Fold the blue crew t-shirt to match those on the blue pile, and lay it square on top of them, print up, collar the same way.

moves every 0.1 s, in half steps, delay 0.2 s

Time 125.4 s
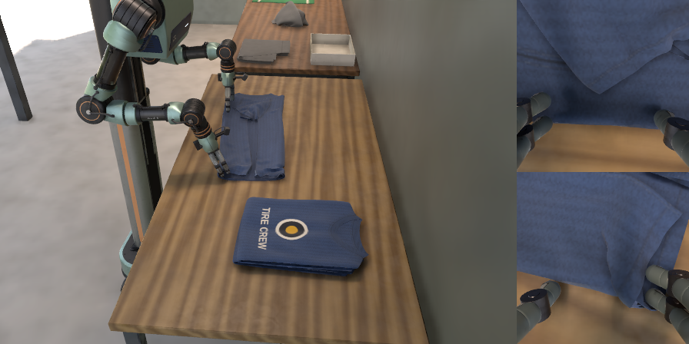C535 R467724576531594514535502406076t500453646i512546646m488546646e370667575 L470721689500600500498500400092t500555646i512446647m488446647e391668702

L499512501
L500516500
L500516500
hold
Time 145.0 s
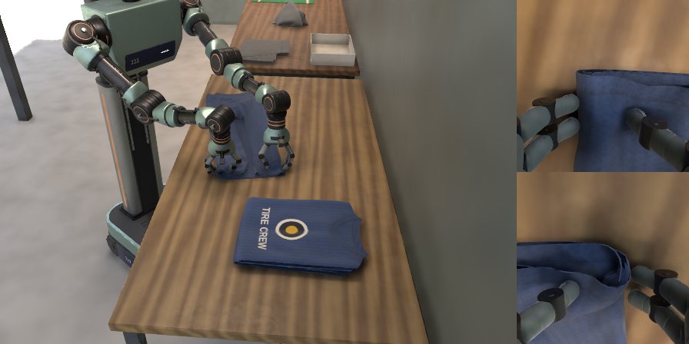C535 R470726571498597523401501488039t500473644i512531646m488528645e406681602 L516726577501599485401500487036t500526644i512473645m488474645e470659651

R499500501t500480505i500511503 Lt500519506
Rt500476505i500514503 L496498504t500523506m500486504
Rt500484502i500513502 Lt500516503m500490502
Rt500490501i500511502 Lt500512502m500495501
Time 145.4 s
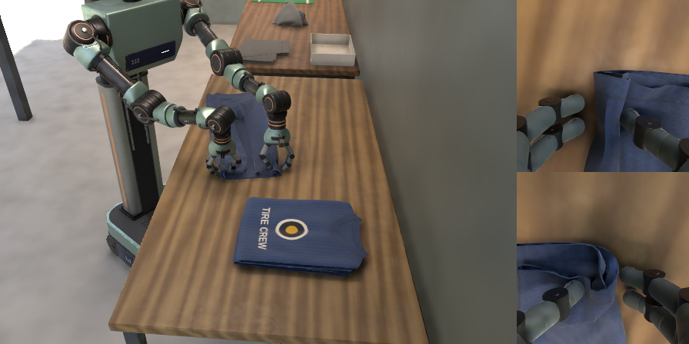C535 R470726572498597523401501488042t500468645i512526645m488529647e406681602 L517726577502599485401500487039t500529645i512473646m488473646e470659651

Rt500502500i500501501m500498500 Lt500497500i500502500m500502500
Rt500516497i500492499m500491498 Lt500487497i500507499m500509498
Rt500527493i500483496m500483495 Lt500477494i500514497m500516496
Rt500533488i500476493m500477493 L497502503t500473490i500518494m500520494
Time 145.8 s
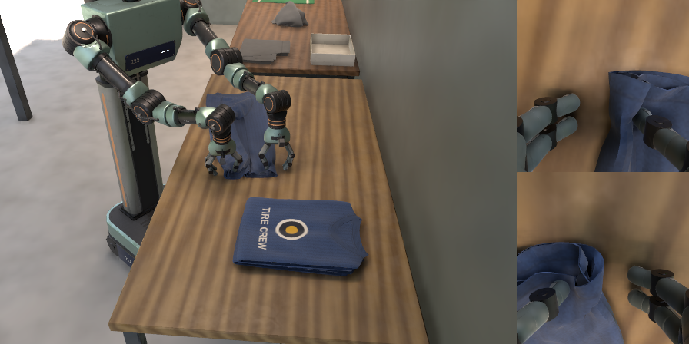C535 R470726572498597523401501488050t500463646i512529646m488530647e406681602 L517726577502599485401500487046t500534646i512472646m488470647e470659651

Rt500521493i500482496m500484496 Lt500484495i500511497m500512497
R497500503t500485506i500511504m500511504 L497498503t500513505i500491503m500492503
Rt500475509i500518506m500518506 L496498504t500522508m500486505
Rt500474507i500521505m500519504 Lt500523507
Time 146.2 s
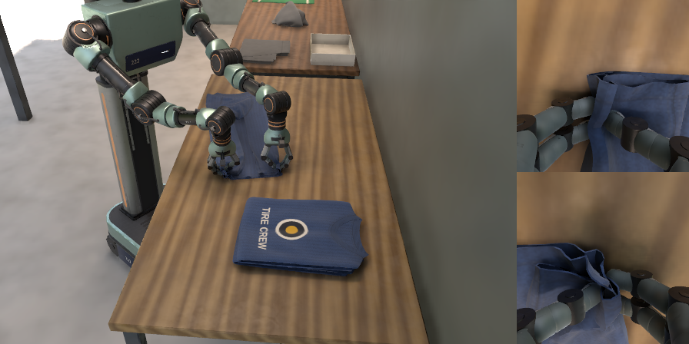C535 R470727571498597524401501488003t500491638i512511642m488511642e406682602 L517727577502599485401500487004t500509639i512488642m488487642e470659651

Rt500482503i500518503m500507501 Lt500517504m500491502
Rt500489502i500515503m500501500 Lt500512502
Rt500503499i500501501m500496499 Lt500498499i500502499m500503499
R497506500t500518496i500490499m500489498 Lt500488497i500506499m500508498
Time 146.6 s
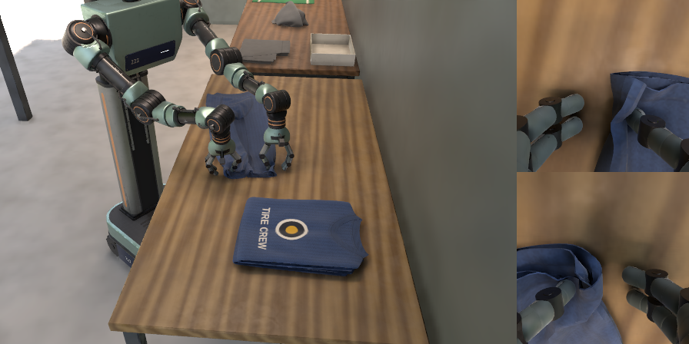C535 R470726572499597523401501488046t500465647i512526646m488529647e406682602 L517726577502599485401500487039t500530647i512475647m488473647e470659651

Rt500530491i500480495m500482495 Lt500495499i500502500m500503499
R497504500t500533486i500474491m500478492 Lt500489497i500507498m500507498
Rt500494502i500504501m500505501 Lt500500501i500498501m500499501
Rt500481507i500514504m500513504
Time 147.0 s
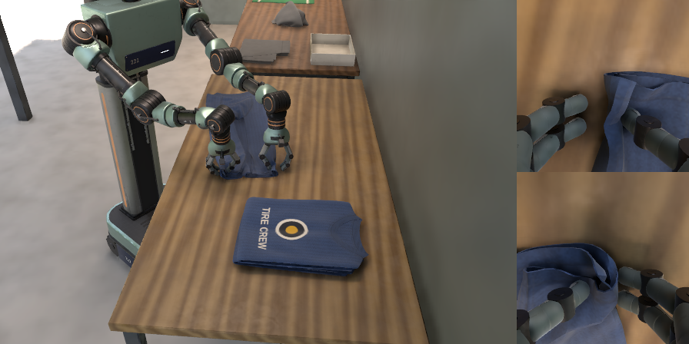C535 R470727571498597523401501488014t500485642i512516644m488516644e406681602 L517726577502599485401500487029t500524645i512478646m488478646e470659651

R499498501t500478508i500518505m500516505 Lt500503502i500496501
Rt500485504i500513504m500507502 L496504504t500503501m500497501
R499504501t500489502i500510503m500502500 Lt500503501
Rt500493501i500508502m500499500 Lt500504501m500497501
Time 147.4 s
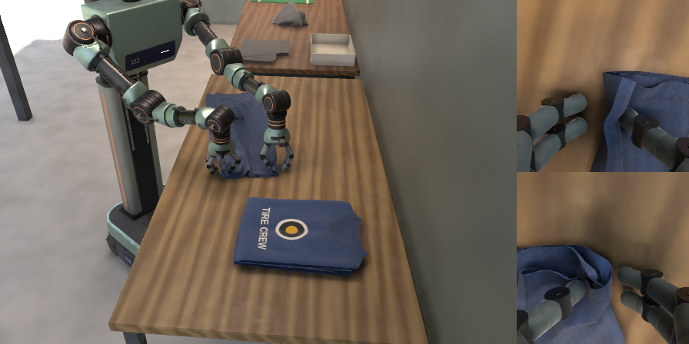C535 R470726571498597523401501488035t500472646i512523646m488526647e406682602 L517726577502599485401500487028t500523645i512477647m488478646e470659651

Rt500504499i500501501m500498500 Lt500499500i500502500m500501500
R499504501t500516496i500494499m500492498 Lt500495499i500504499m500504499
Rt500525492i500486496m500485496 Lt500491497i500507498m500507498
Rt500528488i500480493m500481493 Lt500491497i500507498m500508498
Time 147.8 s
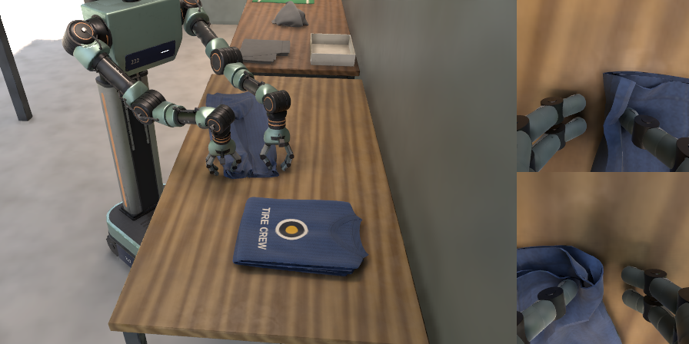C535 R470726571498597523401501488034t500473646i512524646m488523646e406681602 L517726577502599485401500487027t500522645i512478646m488478646e471658651

R499502501t500495502i500503501m500504501 Lt500504502i500499501m500498501
R499500501t500484507i500510504 Lt500508503m500495502
R497500503t500480507i500513504m500513504 Lt500510504m500493503
R497504503t500486504i500512504m500506502 L494504506t500509503m500494502
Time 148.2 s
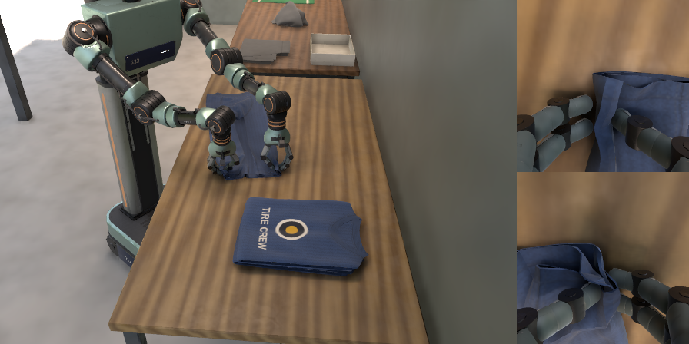C535 R470727571498597524401501488011t500487642i512514644m488515644e406682602 L517726577502599485401500487017t500517643i512482646m488483645e470659651

Rt500492502i500507503m500499501 Lt500503501i500501500m500499501
Ri500506503 Lt500501501i500501500
R497506500t500498501 Lm500501500
Rt500499501
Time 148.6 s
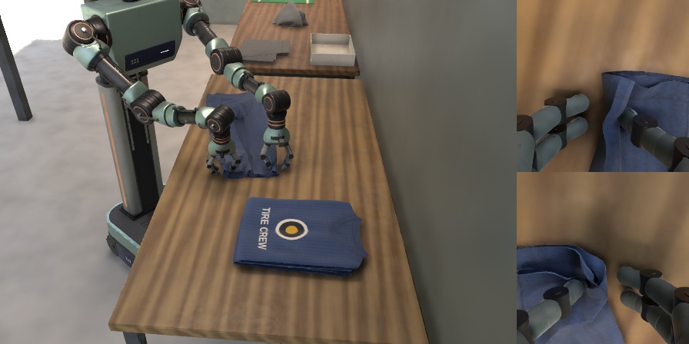C535 R470726572499597523401502488031t500473647i512521646m488522647e406681602 L517726577502599485401500487025t500522645i512480646m488479647e470658651

R497506500t500503499i500501501m500499500 Lt500498500i500501500m500502500
Rt500510497i500495499m500494498 Lt500492497i500505498m500507498
R497504500t500517494i500490497m500489496 Lt500487495i500510497m500511496
Rt500520492i500486495m500486495 Lt500486495i500511497m500512496
Rt500514495 Lt500491497i500507498m500507498
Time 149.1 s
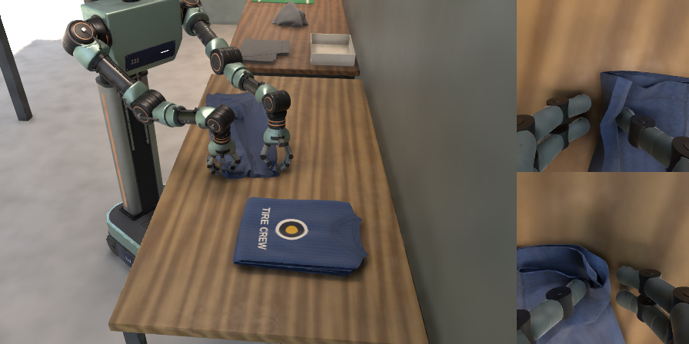C535 R470726571498597523401501488018t500482644i512517646m488516645e406681602 L517726577502599485401500487013t500515643i512485645m488485645e470658651

R497500503t500491504i500506503m500507503 Lt500509504i500494502m500493503
R497500503t500492504i500506503m500506503 Lt500507504i500496503m500495503
R497502503t500498502i500502502m500501502 Lt500503502i500499501m500498501
Rt500505499i500498500m500495499 L496504504t500504502i500498501m500498501
